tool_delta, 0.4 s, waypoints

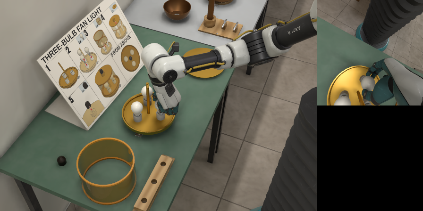R 0 1013 909, -36 88 30, 75 47 -47, 33, tips 16 23 124, 24 70 126, 6 72 125, -10 40 60, -21 40 55. Base. Camera 1115, -1 75 66, 100 1 0

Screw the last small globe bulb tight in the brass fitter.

R497498502496543583485t502522494i498488497m500488496r500501497l500501497 B500500500
